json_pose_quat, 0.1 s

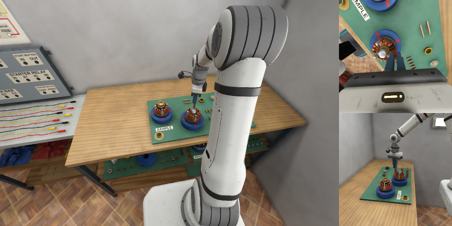R 536 -96 153, 0 0 -100, 93 -36 -1, 6. Base. Camera 1 137 680, 66 -11 -74, -17 -99 0
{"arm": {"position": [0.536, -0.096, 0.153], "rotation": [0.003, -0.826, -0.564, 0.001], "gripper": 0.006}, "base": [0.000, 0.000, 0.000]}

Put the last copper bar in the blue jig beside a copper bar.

{"arm": {"position": [0.534, -0.096, 0.144], "gripper": 0.000}}
